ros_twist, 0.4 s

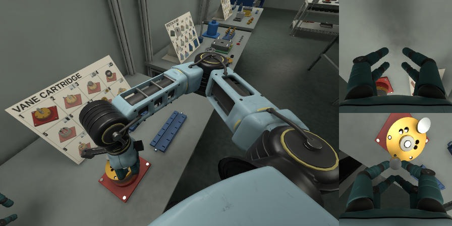R 307 -33 152, 1 -1 -100, 91 -41 1, 19, tips 18 -18 131, 19 18 131, -19 4 130, -19 -7 130. L 392 310 125, 0 0 -100, 98 20 0, 27, tips 19 22 131, 19 -22 131, -19 -22 131, -19 22 131. Base. Camera 116 -44 572, 53 -38 -76, -58 -81 0

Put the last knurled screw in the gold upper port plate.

right_twist: {linear: {x: 0.000, y: 0.003, z: -0.024}, angular: {x: 0.00, y: 0.00, z: 0.00}}
right_gripper: {position: 0.004}
right_thumb: {thumb_x: 0.000, thumb_y: 0.000, thumb_z: 0.000}
right_index: {index_x: 0.000, index_y: 0.000, index_z: 0.000}
right_middle: {middle_x: 0.000, middle_y: 0.000, middle_z: 0.000}
right_ring: {ring_x: 0.000, ring_y: 0.000, ring_z: 0.000}
left_twist: {linear: {x: 0.000, y: 0.000, z: 0.000}, angular: {x: 0.00, y: 0.00, z: 0.00}}
left_gripper: {position: 0.027}
left_thumb: {thumb_x: 0.000, thumb_y: 0.000, thumb_z: 0.000}
left_index: {index_x: 0.000, index_y: 0.000, index_z: 0.000}
left_middle: {middle_x: 0.000, middle_y: 0.000, middle_z: 0.000}
left_ring: {ring_x: 0.000, ring_y: 0.000, ring_z: 0.000}
cmd_vel: {linear: {x: 0.000, y: 0.000}, angular: {z: 0.000}}
